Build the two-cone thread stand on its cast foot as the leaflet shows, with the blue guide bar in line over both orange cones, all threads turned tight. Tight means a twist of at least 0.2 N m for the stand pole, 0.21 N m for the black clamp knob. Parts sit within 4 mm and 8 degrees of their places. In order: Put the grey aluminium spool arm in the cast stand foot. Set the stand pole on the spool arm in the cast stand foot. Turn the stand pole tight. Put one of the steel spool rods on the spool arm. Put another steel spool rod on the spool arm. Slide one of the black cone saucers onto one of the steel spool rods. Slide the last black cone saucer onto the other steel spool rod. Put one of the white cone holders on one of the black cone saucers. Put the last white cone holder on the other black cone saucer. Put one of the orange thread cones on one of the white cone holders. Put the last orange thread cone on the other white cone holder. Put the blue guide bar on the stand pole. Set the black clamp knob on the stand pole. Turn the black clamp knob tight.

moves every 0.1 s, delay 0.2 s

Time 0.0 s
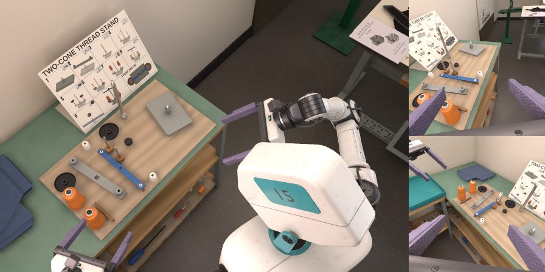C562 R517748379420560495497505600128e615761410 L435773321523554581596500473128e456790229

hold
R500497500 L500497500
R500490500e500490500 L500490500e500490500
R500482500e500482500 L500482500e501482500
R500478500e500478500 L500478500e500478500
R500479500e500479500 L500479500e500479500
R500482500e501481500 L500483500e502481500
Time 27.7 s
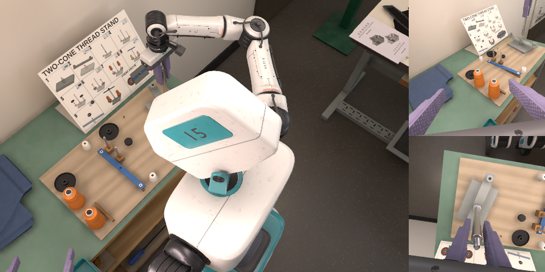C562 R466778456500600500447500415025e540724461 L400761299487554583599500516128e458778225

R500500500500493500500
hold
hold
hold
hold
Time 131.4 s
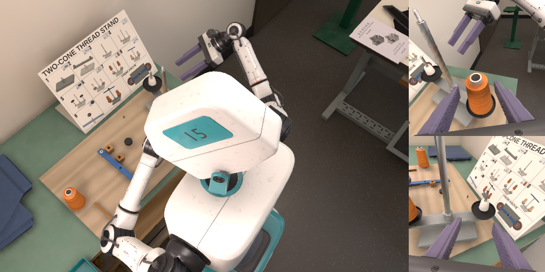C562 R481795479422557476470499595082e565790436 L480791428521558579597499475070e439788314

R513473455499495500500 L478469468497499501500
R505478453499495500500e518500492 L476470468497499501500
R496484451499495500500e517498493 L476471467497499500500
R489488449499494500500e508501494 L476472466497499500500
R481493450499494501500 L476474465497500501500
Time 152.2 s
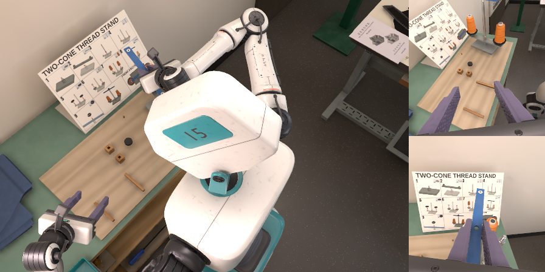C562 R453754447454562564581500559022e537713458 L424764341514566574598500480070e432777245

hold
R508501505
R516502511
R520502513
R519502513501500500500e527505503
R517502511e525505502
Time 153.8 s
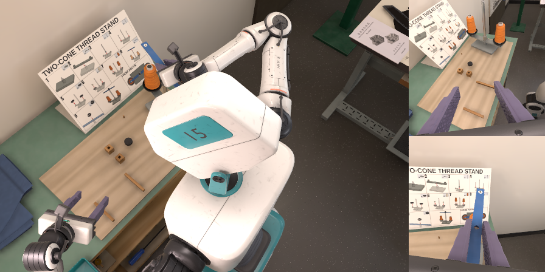C562 R466758456454561564581500558022e556719460 L424764341514566574598500480070e432777245

hold
R500504500
R500508499
R500509499
R500506500500500500513
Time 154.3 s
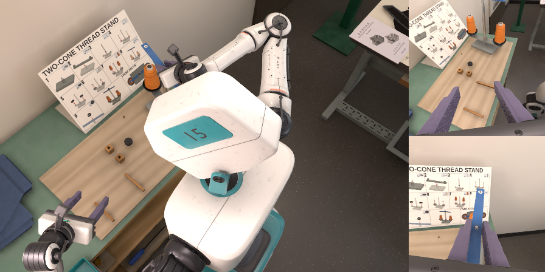C562 R466759456454561564581500558022e556720460 L424764341514566574598500480070e432777245

R500503500
hold
hold
R500500500
hold
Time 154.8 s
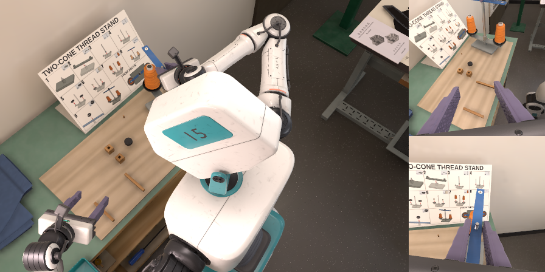C562 R466762456454561564581500558034e555721461 L424764341514566574598500480070e432777245

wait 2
Re501495499
Re503488498
Re503484497
Re503483496
Re503483496
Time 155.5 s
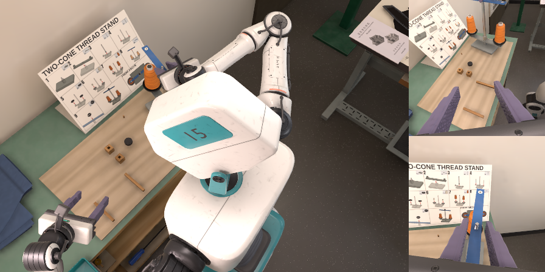C562 R466762456454561564581500558035e556718460 L424764341514566574598500480070e432777245

Re502482495
Re502480494
Re502483494
hold
hold
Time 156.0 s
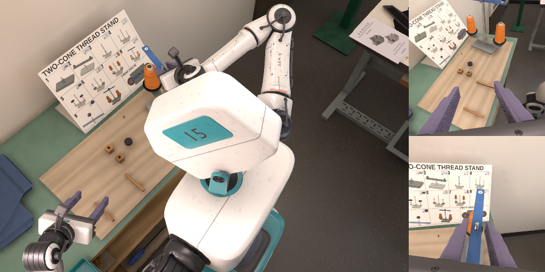C562 R466762456454561564581500558035e557707457 L424764341514566574598501480070e432777245

hold
R502489496
R503479492499499500500
R496479493497494498500
R487483498495490496500
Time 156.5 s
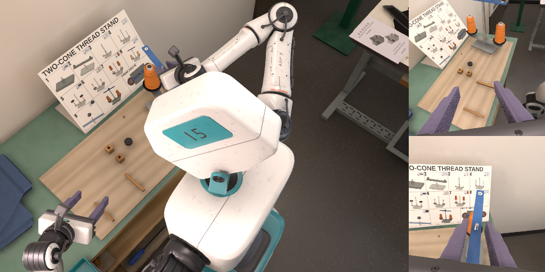C562 R467757455454562564581500559035e558705456 L424764341514566574598500480070e432777245

R481489499493488494500e507497499
R479494496492486493500e500497499
R478501493493485492500e494498500
R478508493493485492520e489499501
R480514492493485491500e486498501
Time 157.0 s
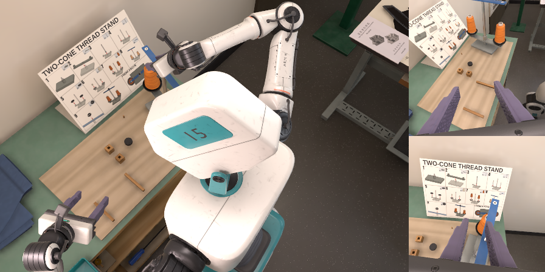C562 R459752453449573546567500574035e560704455 L424764341514566574598501480070e432777245

R481516491493486491500
R482520489494486491500
R483523488494486490500
R485526488495487488500
R485530487495489487500
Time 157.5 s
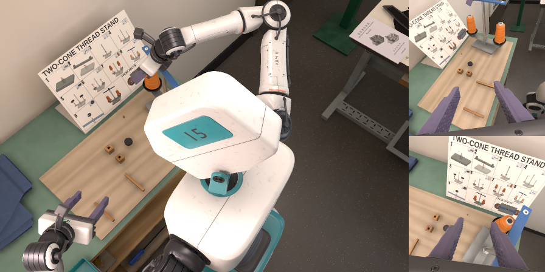C562 R447762447456588520542500591055e548703456 L424764341514566574598501480070e432777245

R484537485495492486500
R484542483494495486500
R485546482495500487500e452508489
R486547482496506488500
R487544483496511490500
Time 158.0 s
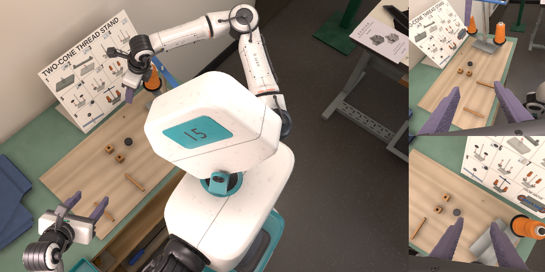C562 R438784438480598506531500595055e524706452 L424764341514566574598501480070e432777245

R489542484496515492500
R491538486497517495500
R492534487498517497500
R493530488498518498500
R494529489498518498500
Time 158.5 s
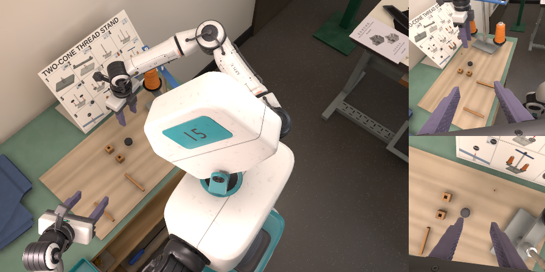C562 R433806429495600503556500583055e505716445 L424764341514566574598501480070e432777245

R494528490499518498500
R495527489499517499500
R496525490499516500500
R497521492499514500500
R498511495499508500500
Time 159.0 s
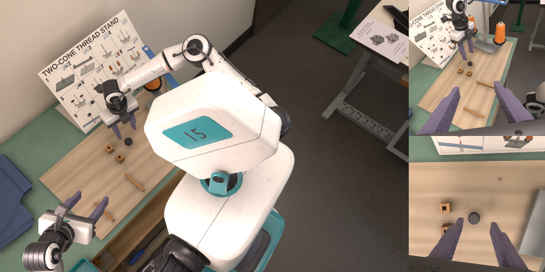C562 R430821423499600501580500560055e497724441 L424764341514566574598501480070e432777245

R499503499
hold
R500500500
R500501500
R500509500
R501517500
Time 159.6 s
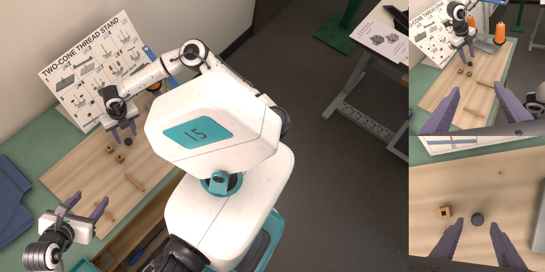C562 R429824422500600500584501554055e496726440 L424764341514566574598500480070e432777245

R501520500
R500519501
R500516500e495507496
R500512500
hold
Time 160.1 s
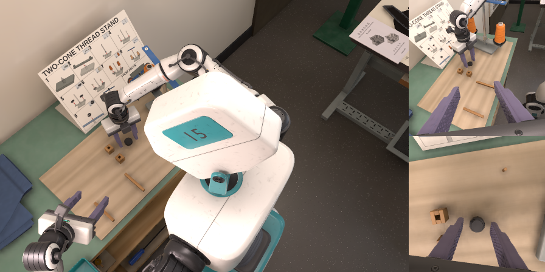C562 R429833422500600500584500554055e495731439 L424764341514566574598501480070e432777245

hold
R500500500500500500463
hold
hold
hold
hold
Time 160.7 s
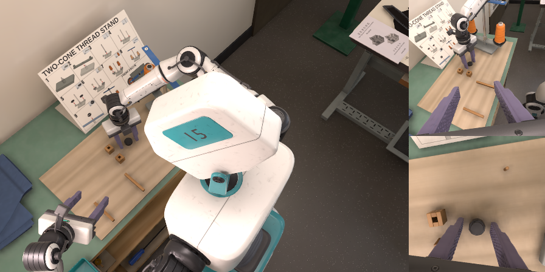C562 R429835422500600500584500554051e494732438 L424764341514566574598500480070e432777245

hold
hold
hold
R500492500
R500483500
R499475502
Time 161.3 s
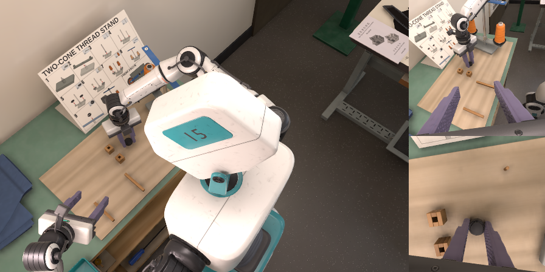C562 R429834422500600500584500554030e494731438 L424765341514566574598500480070e432777245

R499470504
R499463507
R502458509500499499500
R505455511
R508454511500499499500
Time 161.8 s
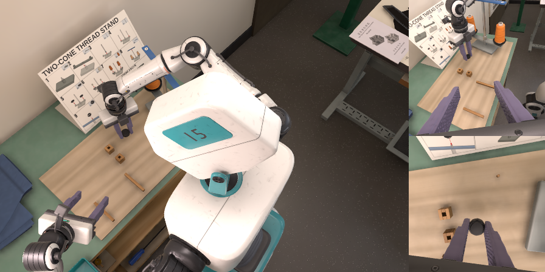C562 R429816425500600500584500554030e498721441 L424764341515566574598500480070e432777245

R511454511500498500500
R513454511
R516455512499499499500
R518456512499499499500e521478505
R521458513500499499500
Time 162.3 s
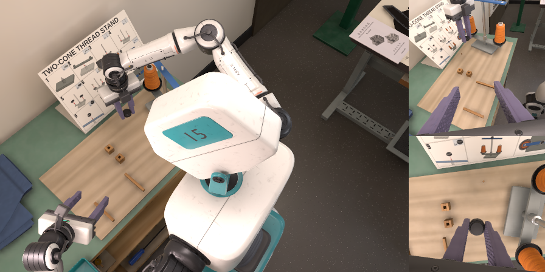C562 R436790432499600500582501557030e509709445 L424764341515566574598500480070e432777245

R523459514
R525461515
R526463516
R527467515
R527472515
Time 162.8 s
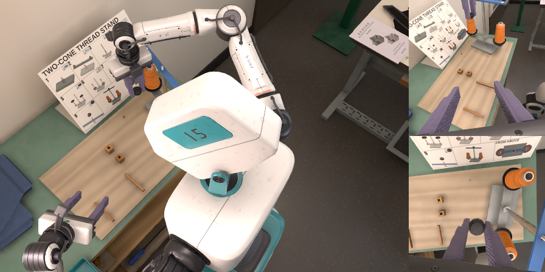C562 R447770439499600500582500557030e520701448 L424764341515566574598500480070e432777245

R525478515
R522483514
R519487512
R515491510
R509495506
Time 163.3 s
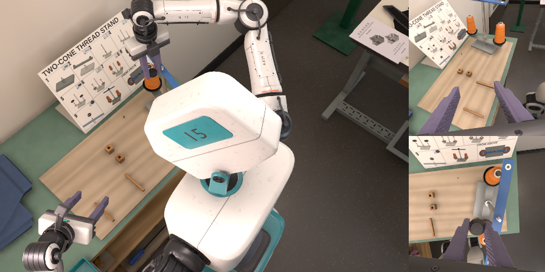C562 R461756447500600500582500557030e536698452 L424764341515566574598500480070e432777245

hold
hold
hold
hold
R504503508e506500501
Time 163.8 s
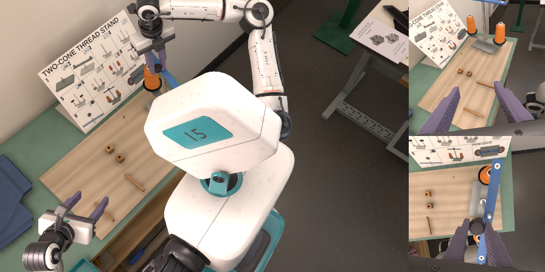C562 R464755449500600500582500557030e538698452 L424764341514566574598500480070e432777245

R507506516500500501500
R507505516
R506504512
R503504506
R500505502
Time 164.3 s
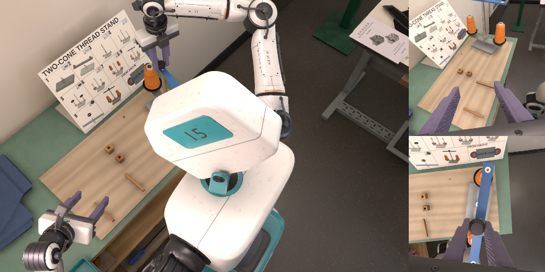C562 R467757455499600500582501557030e542699453 L424764341514566574598501480070e432777245

R500506500
R500506500
hold
hold
hold
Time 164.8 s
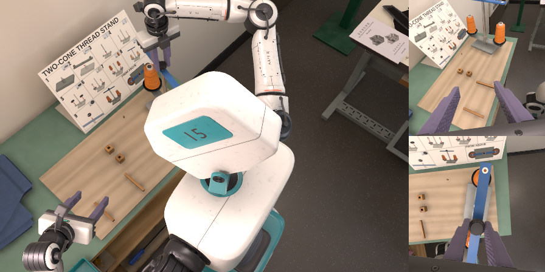C562 R467760456499600500582500557030e542700454 L424764341514566574598500480070e432777245

R500502500
R500503500
hold
R500502499
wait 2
R500502500500523500500
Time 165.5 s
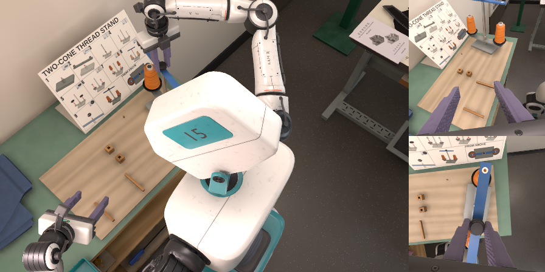C562 R467760456499600500582500557030e542701454 L424764341514566574598501480070e432777245

R500502500500547500500e501493497
R500502499500555500500
R500502499499555500500
R500502499499555500500
R500502499500555500500
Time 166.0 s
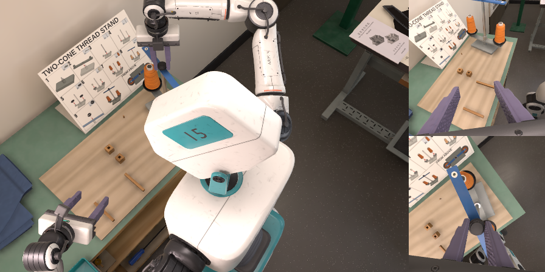C562 R467760456500600500599500485030e542698453 L424765341514566574598500480070e432777245

R500502499500555500500e501499499
R500502500499552501500
R500502500499535501500
R500502499500517500511
R500502499500508500500
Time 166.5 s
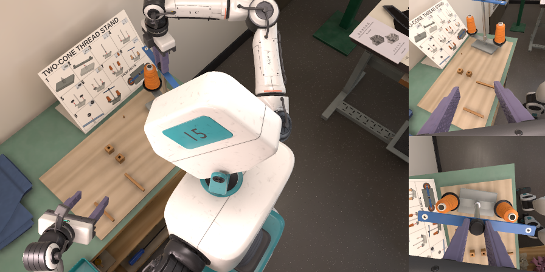C562 R467760456499600500548500412030e542696452 L424764341514566574598501480070e432777245

hold
R500502499500501500500
hold
R500500500
hold
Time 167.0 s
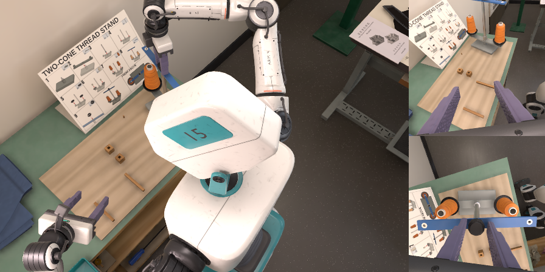C562 R467761455500600500542500409041e542696452 L424765341514566574598500480070e432777245

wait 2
R500500500500477500500
R500500500500454500500
R500500501500446500500e500506503
R500500501501445500500
R500500500501445500500
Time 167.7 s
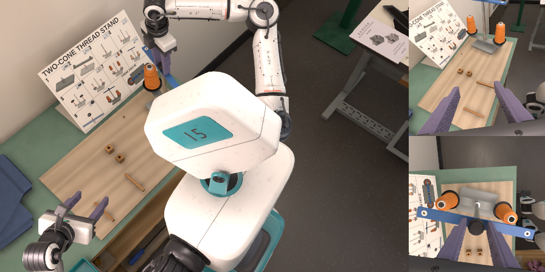C562 R467761456499600500577500436041e542698453 L424764341514566574598501480070e432777245

R500501499500446500500
R500500500500446500500
R500500500501445500500e500504502
R500500500501445500500
R500500500500446500500
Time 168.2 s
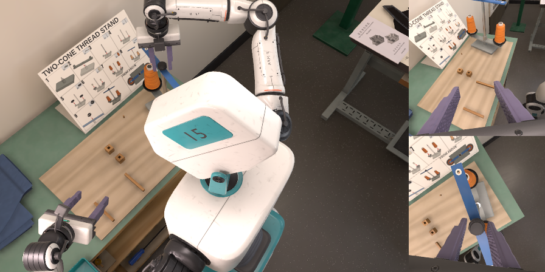C562 R467761456499600500594501534041e542702455 L424764341514566574598500480070e432777245

R500500500500446500500
R500500500500445500500e500505502
R500500500501445500500
R500500500501446500500
R500500500500446500500e499503501
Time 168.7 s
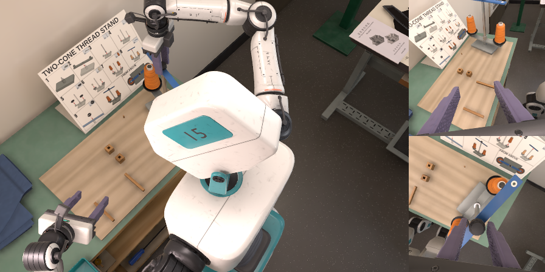C562 R467761456499600500527500596041e542705456 L424764341514566574598500480070e432777245

R500500500500445500500
R500500500500445500500
R500501500501446500500
R499500500501446500500e499503501
R500500500500445499500
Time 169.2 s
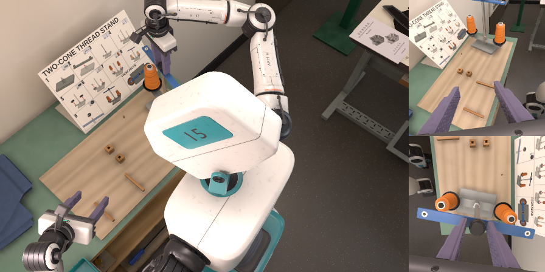C562 R467761456499600500424499564041e541709457 L424764341514566574598500480070e432777245

R500500500500445499500
R500501500501445500500
R500500500501446500500e501503501
R500500500500446500500
R500500500500445500500
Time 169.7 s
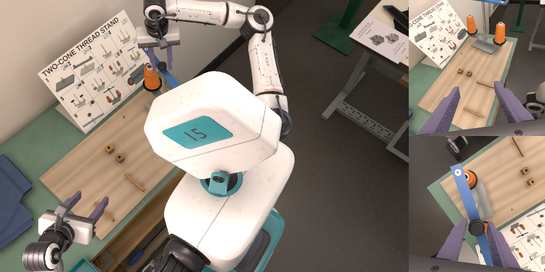C562 R467761456499600500403499476041e540711458 L424764341514566574598500480070e432777245

R500500500501449500500e500501500
R500500500501466500500
R500499500500485500481
R500500500500495500500
R500501500500497500500
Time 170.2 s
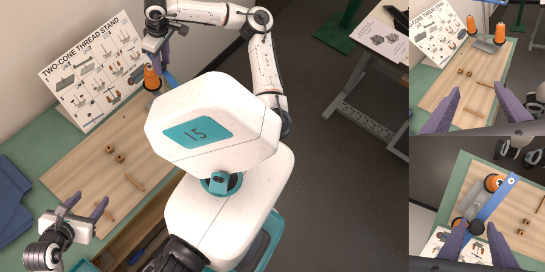C562 R467761456499600500462500408041e540712458 L424764341514566574598501480070e432777245

hold
hold
hold
hold
R500500500500523500500
R500500500499547500500
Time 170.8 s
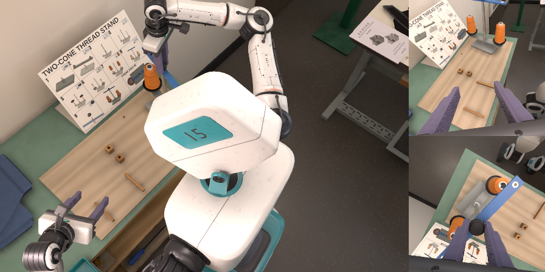C562 R467761456499600500465500406030e540712458 L424764341514566574598501480070e432777245

R500500500499554500500
R500500500499554500500e501493498
R500500500499555500500
R500500500499555500500
R500500500499555500500
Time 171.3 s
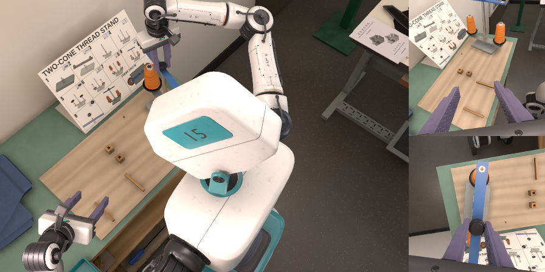C562 R467761456499600500406500466030e540710457 L424764341514566574598500480070e432777245

R500500500499555501500
R500500500499554501500e503495499
R500500500499554500500
R500500500500555500500
R500500500500555500500e502494498
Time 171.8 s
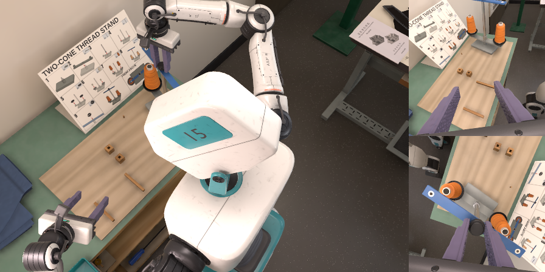C562 R467761456499600500423500564030e541708457 L424764341514566574598500480070e432777245

R500500500500555500500
R500500499500555500500
R500500499499554501500
R500500499499554501500e503493497
R501500499499555500500
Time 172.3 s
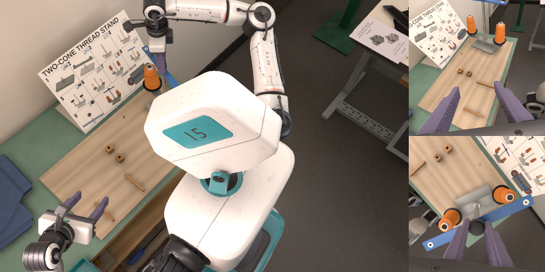C562 R467761456500600500507500600030e541706456 L424764341514566574598500480070e432777245

R500500499499555500500
R500500499499555500500
R500500499499554500500e501493497
R500500499499554501500
R500500499499555501500
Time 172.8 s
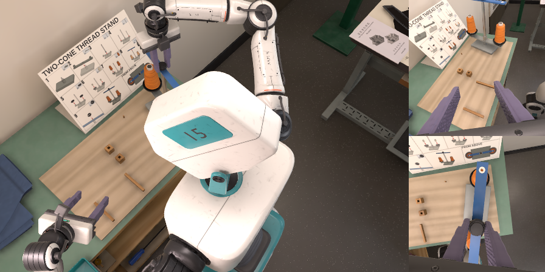C562 R467761456500600501594500534030e542701454 L424764341514566574598500480070e432777245

R500500499499555501500
R500500499499554501500e502492496
R500500499499553501500
R500500499499549500511
R500500499500532500500
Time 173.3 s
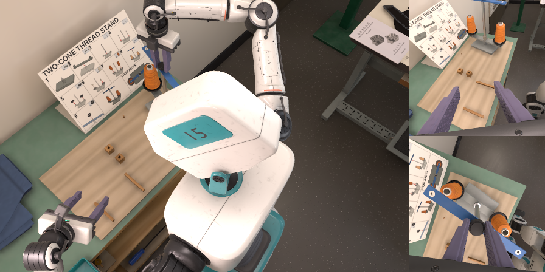C562 R467761456500600500577500437030e542698452 L424764341514566574598500480070e432777245

R500500499500513500500
hold
hold
hold
hold
